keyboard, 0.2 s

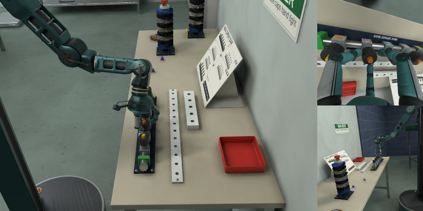R -84 783 985, 7 98 21, 32 -22 92, 46, tips 0 -32 153, 27 15 152, -27 16 152. Base. Camera 895, -2 58 81, 100 3 0

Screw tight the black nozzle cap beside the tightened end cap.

> q24 x1
